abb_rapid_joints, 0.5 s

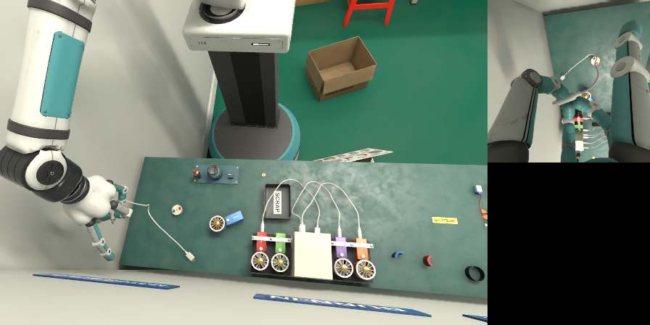R joints 13 41 75 0 57 -138, 717 -148 1097, 12 -2 -99, -57 82 -9, 9, tips 0 -14 132, 98 -31 141, 8 11 132, -6 8 132, -93 -30 143. Torso joints 783. Base. Camera 775 255 1681, -36 -18 -92, -16 98 -13
MoveAbsJ [12.9,40.8,75.4,0.5,56.5,-138.2], vmax, fine, tool0;
g_MoveTo 8.8;
Set_thumb [0.0,-13.9,132.1];
Set_index [97.8,-31.2,141.5];
Set_middle [7.7,10.6,132.3];
Set_ring [-6.0,8.3,132.4];
Set_little [-93.2,-30.1,142.7];
Set_torso [783.4];
Set_base [0.0,0.0,0.0];

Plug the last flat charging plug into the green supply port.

MoveAbsJ [15.6,28.9,79.6,0.8,59.7,-131.4], vmax, fine, tool0;
g_MoveTo 0.0;
Set_thumb [0.0,-11.6,130.6];
Set_index [101.9,-32.5,138.4];
Set_middle [5.9,8.7,130.7];
Set_ring [-4.7,6.3,130.9];
Set_little [-93.3,-30.1,142.6];
Set_base [-0.2,0.0,0.0];
